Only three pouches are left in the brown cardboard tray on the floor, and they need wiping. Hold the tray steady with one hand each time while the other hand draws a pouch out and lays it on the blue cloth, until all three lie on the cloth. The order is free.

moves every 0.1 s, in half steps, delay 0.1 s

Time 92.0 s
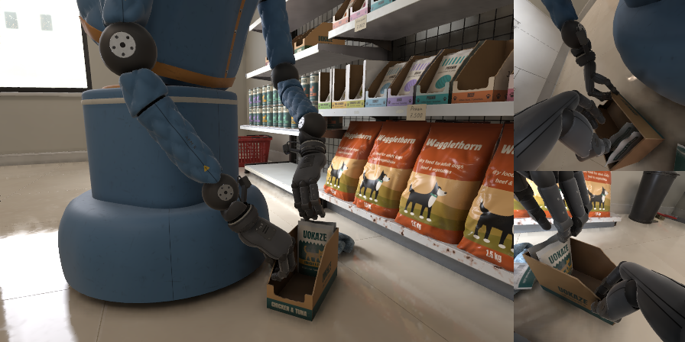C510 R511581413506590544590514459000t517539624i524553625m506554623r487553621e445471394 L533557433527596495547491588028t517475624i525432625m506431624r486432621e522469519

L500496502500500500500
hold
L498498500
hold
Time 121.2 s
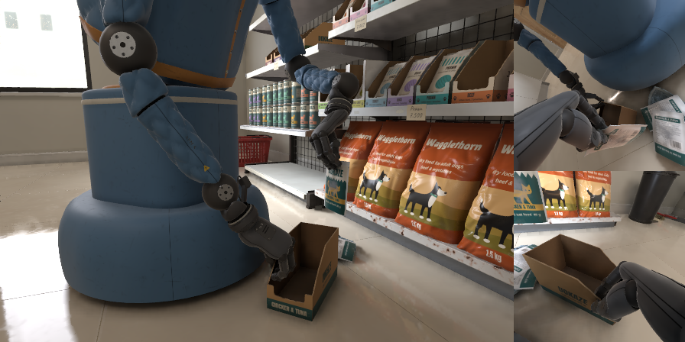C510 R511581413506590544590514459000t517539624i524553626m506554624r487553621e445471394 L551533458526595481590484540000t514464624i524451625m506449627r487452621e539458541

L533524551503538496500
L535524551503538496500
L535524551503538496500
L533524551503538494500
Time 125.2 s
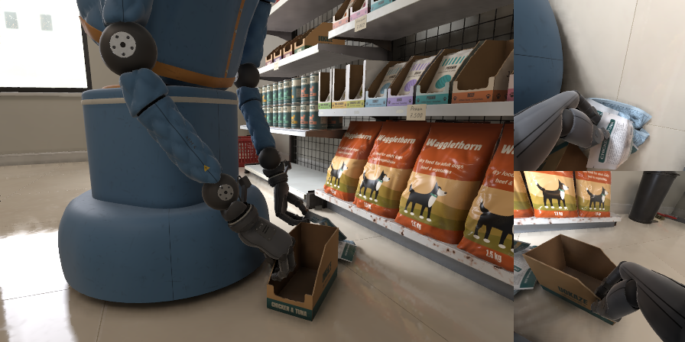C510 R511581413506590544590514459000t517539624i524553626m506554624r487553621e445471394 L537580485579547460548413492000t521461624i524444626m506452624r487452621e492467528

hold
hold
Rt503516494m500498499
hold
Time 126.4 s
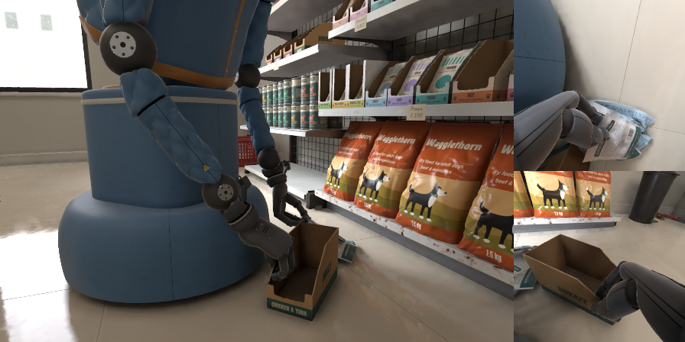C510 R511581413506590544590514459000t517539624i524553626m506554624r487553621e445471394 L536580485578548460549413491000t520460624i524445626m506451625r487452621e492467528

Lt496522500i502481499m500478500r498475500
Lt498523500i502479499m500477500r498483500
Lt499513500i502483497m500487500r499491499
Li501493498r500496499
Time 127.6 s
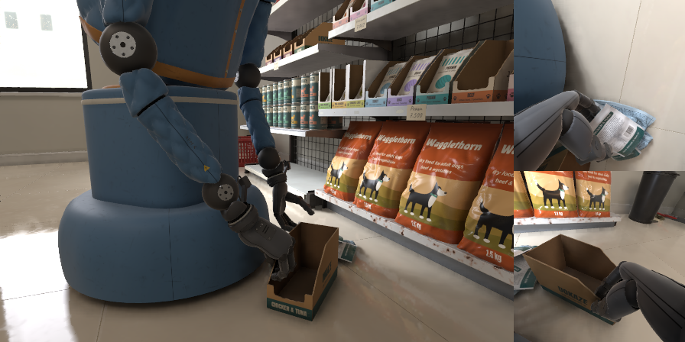C510 R511581413506590544590514459000t517539624i524553626m506554624r487553621e445471394 L536580485577549460550414491043t517483624i526423625m506424625r485424621e495467532

L482500514506500531500
L482498514506500533500
L484490512506500533500
L488480511505498535500
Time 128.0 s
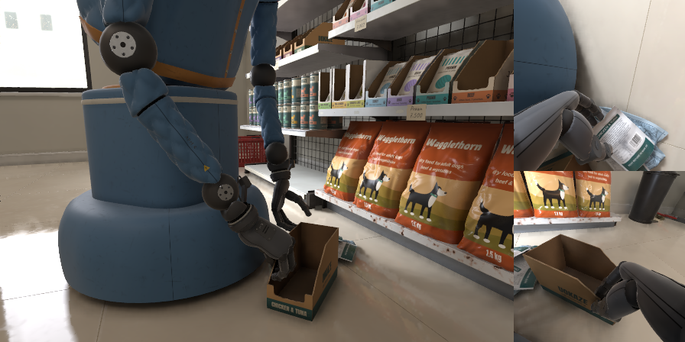C510 R511581413506590544590514459000t517539624i524553626m506554624r487553621e445471394 L533581487567564462566425489043t517483624i526424625m506424625r485424621e508466538

L493460507505494535500
L500440502504492533500
L500428498504492533500
L502428498504492531500
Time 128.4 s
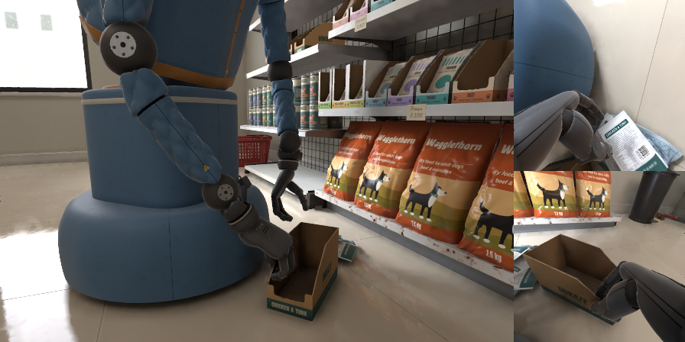C510 R511581413506590544590514459000t517539624i524553626m506554624r487553621e445471394 L531573489550580467583445489043t517483624i526424625m506424625r485424621e523461546

L503450496501494520500
hold
L500494498500498502500
hold
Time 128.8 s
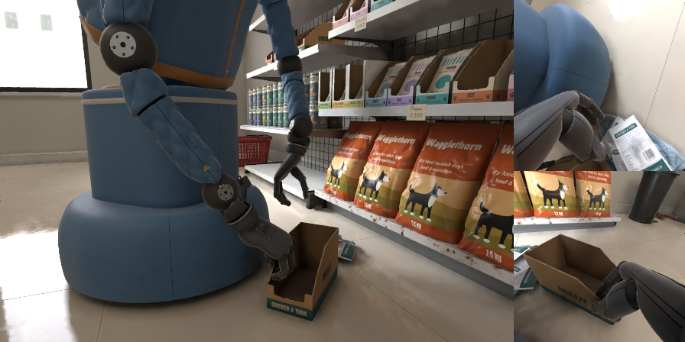C510 R511581413506590544590514459000t517539624i524553626m506554624r487553621e445471394 L530564489538588471591458492043t517483624i526424625m506424625r485424621e530456550

hold
hold
hold
hold
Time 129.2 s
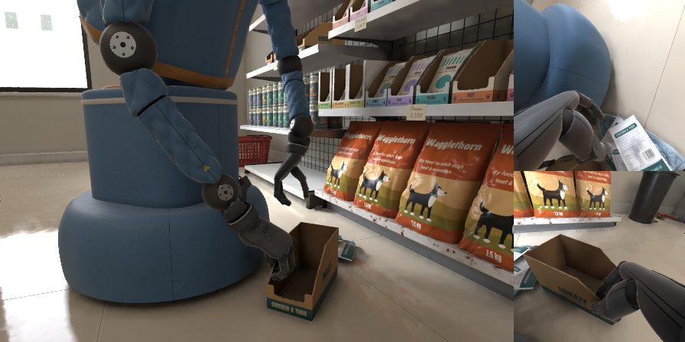C510 R511581413506590544590514459000t517539624i524553626m506554624r487553621e445471394 L530564489538588471591459493043t517483624i526424625m506424625r485424621e530456550

L500498500
hold
hold
Rt502512496i500492497 L503488474499488506500t500502500i500498500m500498500r500498500
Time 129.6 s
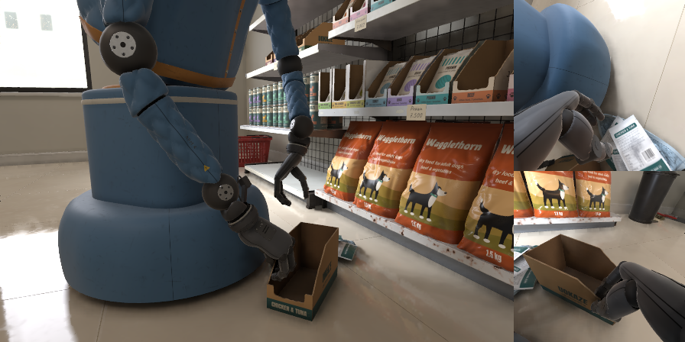C510 R511581413506590544590514459000t517539624i524553626m506554624r487553621e445471394 L531564489538588471591459493043t517483624i526424625m506424625r485424621e530456550

Rt501504499i500497499m500499500r500499500 L507480448497476510500t500508500i501492500m500492500r499492500
Rt500499500i500501500m500501500r500501500 L511476437496470512500t500513500i501487500m500487500r499487500
R498494498t500499500i500501500m500502500r500502500 L510478439496470512500t500517500i502484500m500483499r498483500
R496476487500502500500t500499500i500502500m500503500r500503500 L510478441496470512500t500518500i502484500m500482499r499485500e492516473
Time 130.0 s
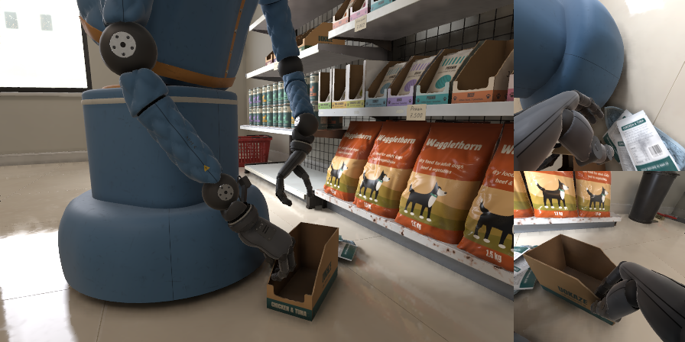C510 R511581413506590544590514459001t517537624i524554626m506554624r487554621e445471394 L532560479536590476593466510061t516492624i527414625m506414625r484414621e531459546

R493456479500506500500t500498500i500502500m500503500r500503500 L510476441496470512500t500518498i502484499m500482500r498482500
R490446472500506500500t500495499i501507499m500506500r499506500 L508476441496470512500t501517495i502483495m500482497r498482497
R490444468500506500500t500490499i501514500m500511500r499509500 L510478439496470512500t501517492i502483492m500483493r498484495
R488438456t500490499i501512499m500511500r499509500 L510478441498470512500t500514494i501487493m500487493r499490495
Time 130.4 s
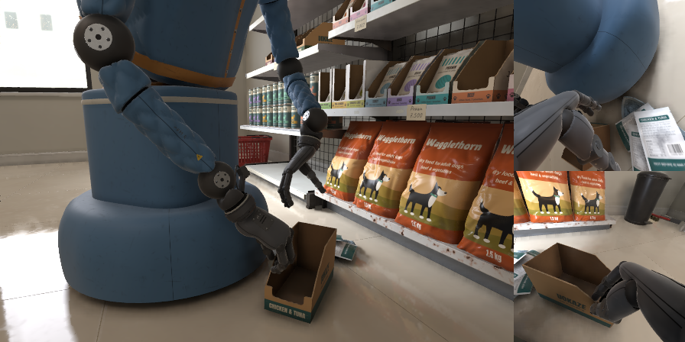C510 R509572408507590543589514456008t517534624i524558625m506559624r486559621e432468386 L534556466532593481591475532096t517513621i529393623m506391623r482392620e529462540

R483430445t500493500m500506501r499508500 L510478441496472512500t500509496i501492495r499492495
R482428437500502500500 L510476441496472512500
R484434439 L509478445497472510500i500499499
R491458462 L507486467497482506500
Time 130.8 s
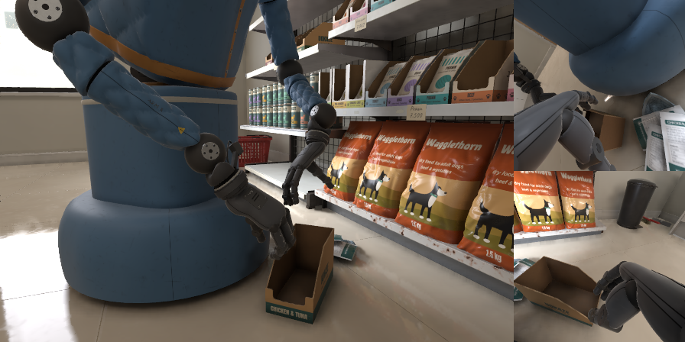C510 R506558396508590543588514454026t517525624i525568624m506568625r486568621e422460370 L536551453527595486584484552096t517525616i530383616m506381618r481382614e528465533

R496484487 L501494490
Rm500501500 L500498500500500500500
hold
hold
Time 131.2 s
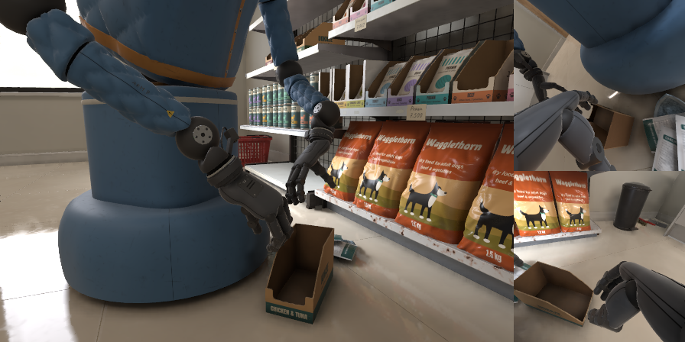C510 R505554393508590543588514454026t517525624i525568624m506568625r486568621e421459368 L537551450526596487581485556096t517525616i530383616m506381618r481381614e528465532

hold
L498496500
L495494493496498501500
L491492481491494505500
L484490466485490506500
L482486453479486509500e493506491
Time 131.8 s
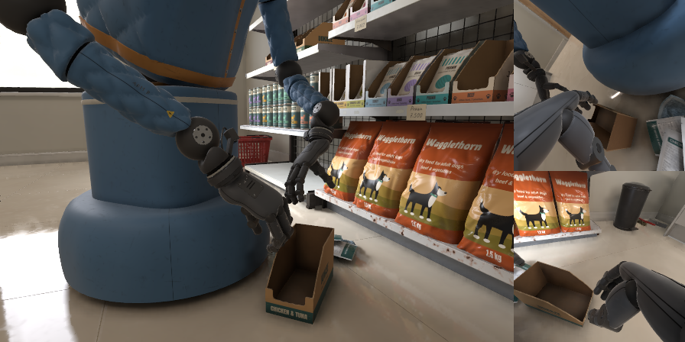C510 R505554393508590543588514454027t517525624i525568624m506568625r486568621e421459368 L536550447525595483580490559096t517525616i530383616m506381618r481381614e526466531

L481480443474480511500e497506490
L483474435472474512500e494506487
L483468429470470516500e488506484
L490464426467464518500e486508482
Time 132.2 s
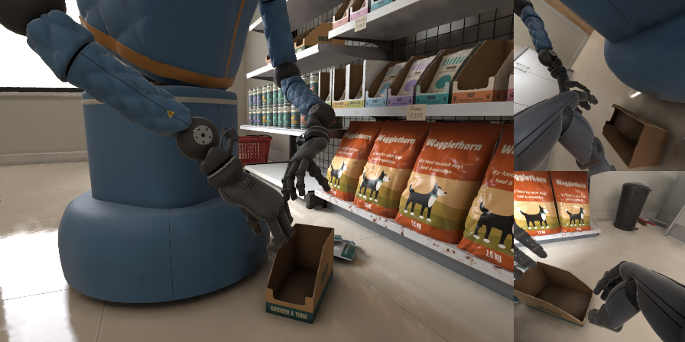C510 R505554393508590543588514454027t517525624i525568624m506568625r486568621e421459368 L532546435521593471571506570096t517525616i530383616m506381618r481381614e525467530

L500460425467458518500e484508482
L507460430469454518500e483508479
L516464440471448518500e483506479
L525470451475442521500e481506477
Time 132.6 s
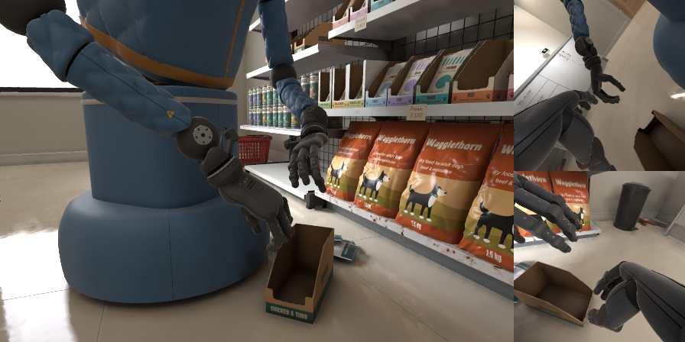C510 R505554393508590543588514454027t517525624i525568624m506568625r486568621e421459368 L532538419520587455544533583096t517525616i530383616m506381618r481381614e522468526

L533480464483440522500e481506477
L537490477489438523500e479508477
L536500491493436523500e477508477
L531512506501438524500e477506479
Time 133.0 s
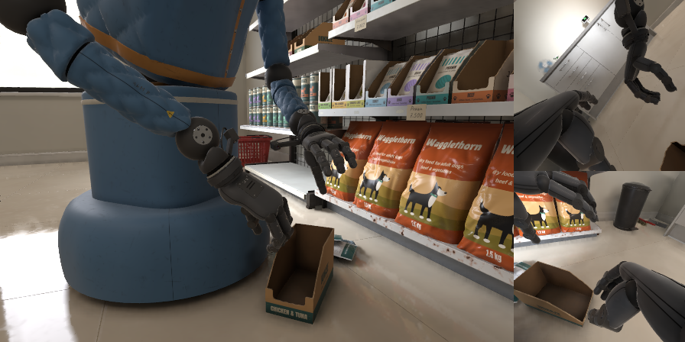C510 R505554393508590543588514454027t517525624i525568624m506568625r486568621e421459368 L539535410526585454497549587096t517525616i530383616m506381618r481381614e517470521

L522524519507440525500e479504477
L512534530513442524500e481504477
L501538536517446524500e481504477
L490540541519452525500e483502479
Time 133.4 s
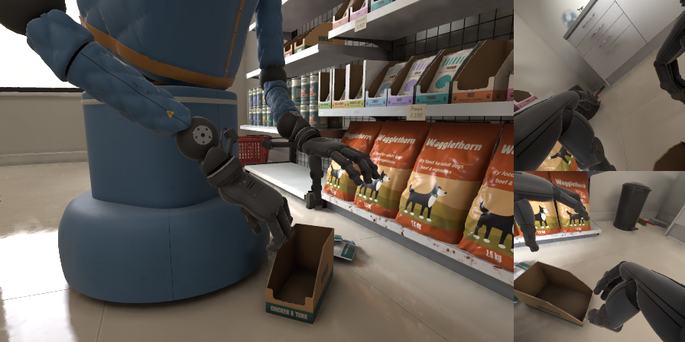C510 R505554393508590543588514454027t517525624i525568624m506568625r486568621e421459368 L544540414528591470450540577096t517525616i530382616m506381618r481381614e513471517

L482540544521460523500e484502482
L476536543521466521500e484502484
L472530541522470519500e488500484
L471522534518476517500e490500485
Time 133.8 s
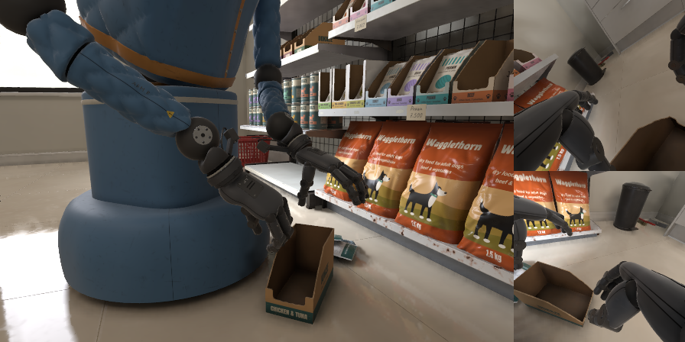C510 R505554393508590543588514454027t517525624i525568624m506568625r486568621e421459368 L539551425515599495420515558096t517525616i530382616m506381618r481381614e508471512

L474518527514482514500e493500489
R500498502 L479514523513486512500e495502491
L486506514509492507500e497500494
L493500505
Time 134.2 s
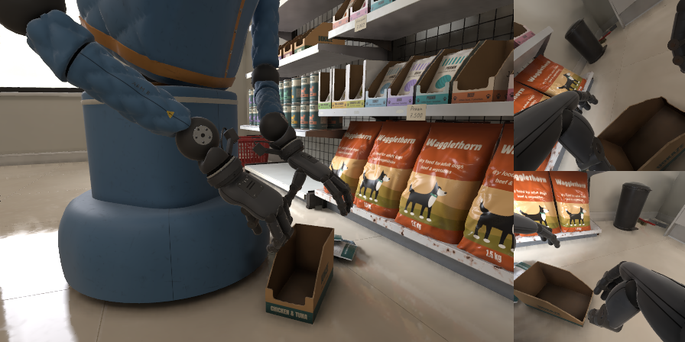C510 R505554393508590543588514454027t517525624i525568624m506568625r486568621e421459368 L534555432505600507412501548096t517525616i530383616m506381618r481381614e507471511

hold
L500498502500500500500
hold
hold
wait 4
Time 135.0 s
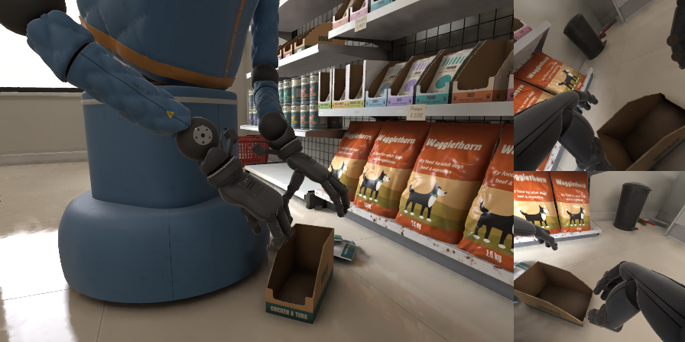C510 R505554393508590543588514454027t517525624i525568624m506568625r486568621e421459369 L533555432504600508412500548096t517525616i530382616m506381618r481381614e506471511

hold
L489528494500490500500
L481556489500482500500
L483556492500488500500e502496440
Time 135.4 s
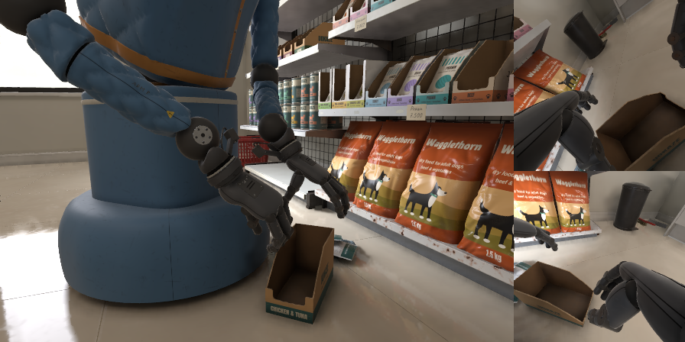C510 R505554393508590543588514454027t517525624i525568624m506568625r486568621e421459369 L531560431503600508410500543096t517525616i530382616m506381618r481381614e504471504

L492544497500494500500e521496452
L498542500e522494455
L500538500e518492454
L502522502e512494469
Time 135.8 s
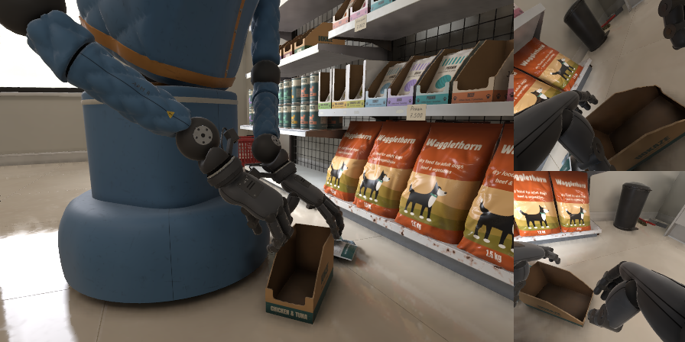C510 R505554393508590543588514454027t517525624i525568624m506568625r486568621e421459369 L530569430503600508408500539096t517525616i530382616m506381618r481381614e507470496

hold
hold
hold
hold
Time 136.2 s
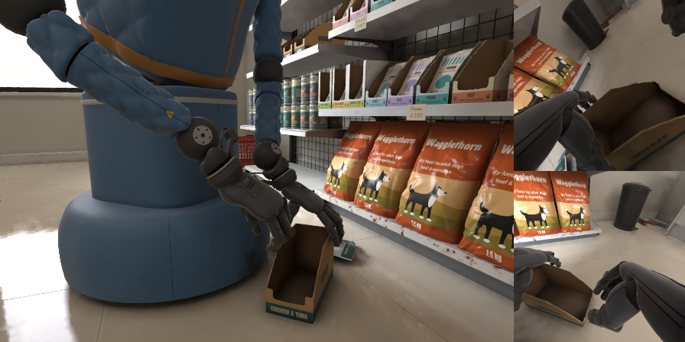C510 R505554393508590543588514454027t517525624i525568624m506568625r486568621e421459369 L530573431503600508408500539096t517525616i530382616m506381618r481381614e509470493

Lt500498500i500501501m500502501r500502502
Lt500495502i500504503m500505504r501505503
Lm500505503r501505503
Lt500495502i499505503m500505503r501506503
Lt500497501i499506503m500506503r500504503
Li499505503r500504503
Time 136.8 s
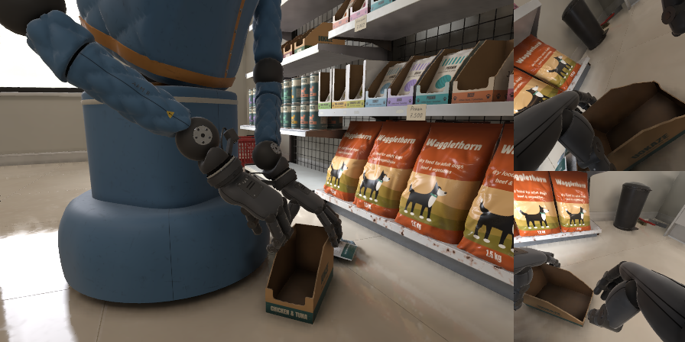C510 R505554393508590543588514454027t517525624i525568624m506568625r486568621e421459369 L530573431503600508408500539096t517519618i530387619m506387621r481387618e509470493

Lt500498501i500501501m500505503r500504503
Lt500497502i500498499m500505502r501506502
Lm500505501r501506501
Lt500497502m500505500r501506500
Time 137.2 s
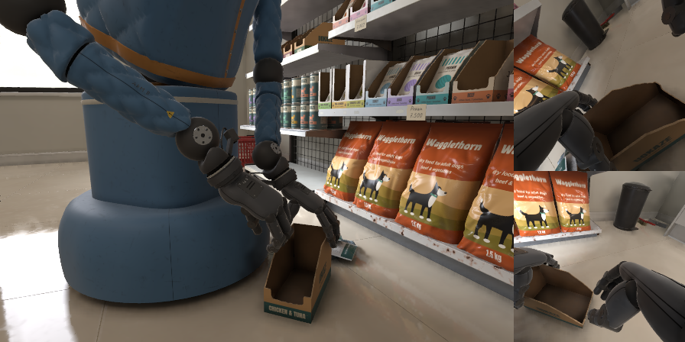C510 R505554393508590543588514454027t517525624i525568624m506568625r486568621e421459369 L530573431503600508408500539096t517517620i530389621m506393625r482393621e509470493

Lt500496502m500505500r500505500
Lt500498501m500505500r500505500
Lt500496501i500502501m500501500r500501500
Lt500490503i500505502m500502501
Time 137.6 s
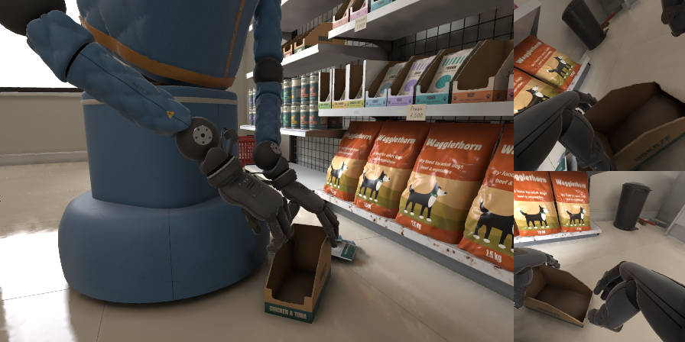C510 R505554393508590543588514454027t517525624i525568624m506568625r486568621e421459369 L530573431503600508408499539096t517516621i530388620m506397624r482398621e509470493

Lt499485504i500508503m500503501
Lt499486503i500507502m500505500r500503501
Lt499485504i500508503m500512500r500506501
Lt500484504i499509504
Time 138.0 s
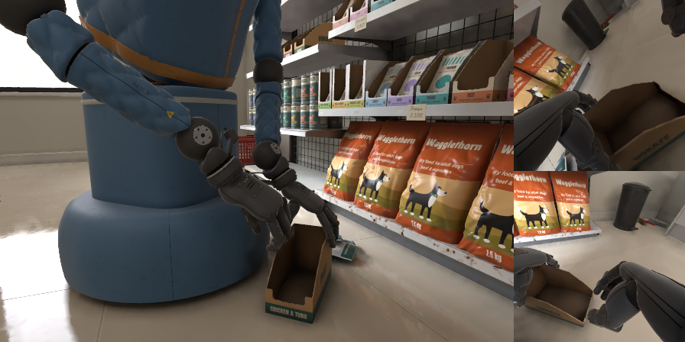C510 R505554393508590543588514454027t517525624i525568624m506568625r486568621e421459369 L530573431503600508408499539096t517511622i529393622m506397624r482396621e509470493

hold
Lm500510500
Lm500509501
hold
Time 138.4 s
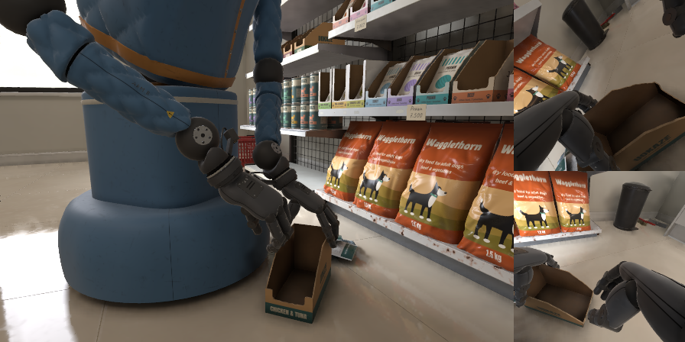C510 R505554393508590543588514454027t517525624i525568624m506568625r486568621e421459368 L530572430503600508408500539096t517514621i529391622m506398624r482398621e509470493

hold
hold
hold
hold
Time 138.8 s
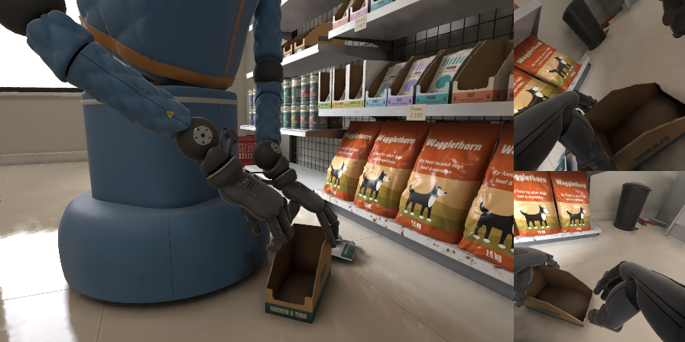C510 R505554393508590543588514454027t517525624i525568624m506568625r486568621e421459369 L530572430503600508408500539096t517514621i529391622m506398625r482398621e509470493

hold
L501474504e508504527
L503446508e514508560
L504424513500502500500e512508574
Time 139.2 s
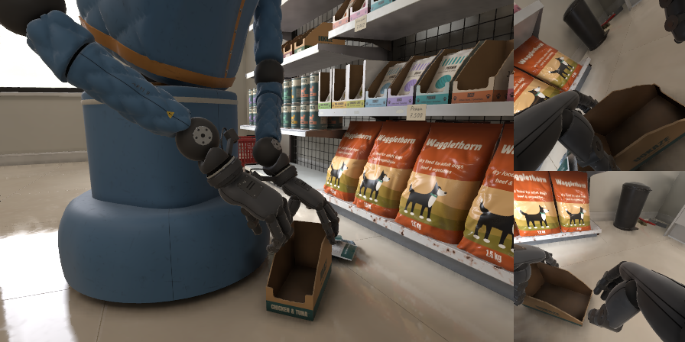C510 R505554393508590543588514454027t517525624i525568624m506568625r486568621e421459369 L531567431503600508408500539096t517514622i529392623m506399625r482398621e510471500

L504412515e510504574
L509406521500502500500e513498570
L514410532500504500500e517496571
L525434554500506500500e524490578
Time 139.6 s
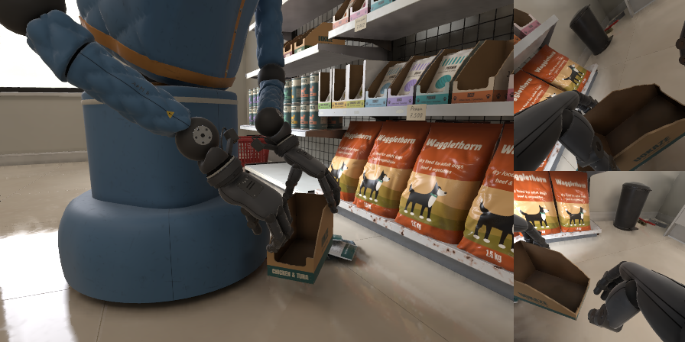C510 R505554393508590543588514454027t517525624i525568624m506568625r486568621e421459369 L532550435503600508409499541096t517514622i529392623m506399625r482398621e512471512

L532462577500508500500t501482505i500508503m500508500r500504501e531484587
L537480588500508500500e534476589
L538490590500508500500e535470585
L540494592500510498500
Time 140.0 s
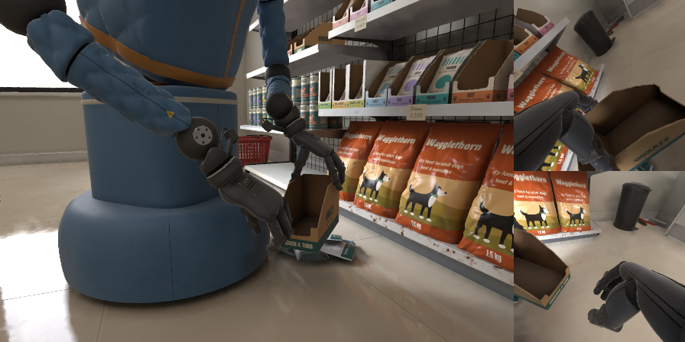C510 R505554393508590543588514454027t517525624i525568624m506568625r486568621e421459369 L540543454503600508412499547096t517515621i529391622m506399625r483399621e520466536

L540496592500510498500
L538496592500508500500
L538494592500508500500
L532494593500508500500
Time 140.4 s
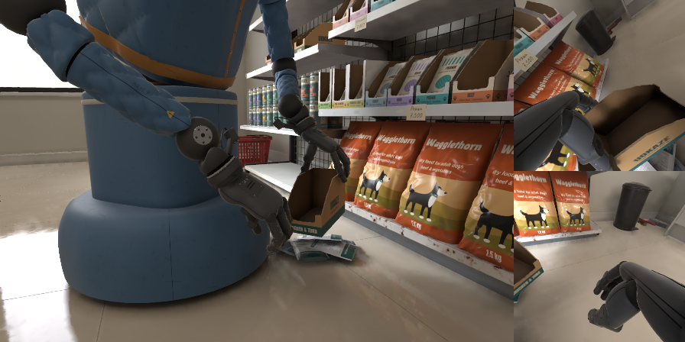C510 R505554393508590543588514454027t517525624i525568624m506568625r486568621e421459369 L548542472504600508415500552096t517515621i529391622m506399625r483399621e525458549

L526496594500508500500
L513500597500508500500
L501504597500508500500
L491506598500508500500
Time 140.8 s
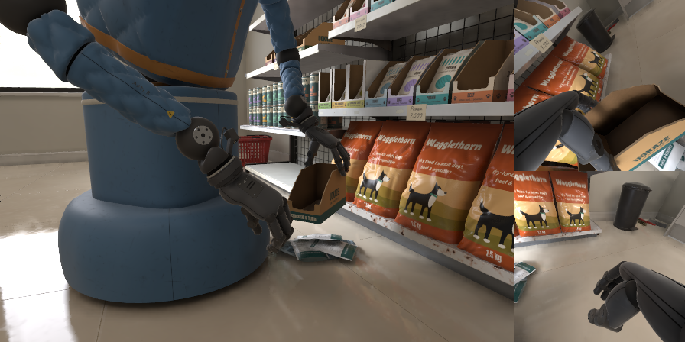C510 R505554393508590543588514454027t517525624i525568624m506568625r486568621e421459369 L552542495504600507419499558096t517515621i529391622m506399625r483399621e530443566

L487506599500508500500t501481505i500508503m500507500r500503501
L487506599500508500500
L487506597500508500500
L487504597500506500500
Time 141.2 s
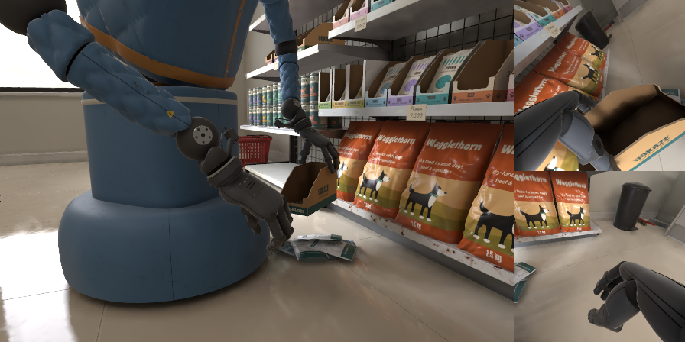C510 R505554393508590543588514454027t517525624i525568624m506568625r486568621e421459369 L550544517505600507423500563096t518515621i529391622m506399625r483399621e529433575

L487504599500506500500
L487506599502508500500
L487510597502508500500
L490524589500506498500
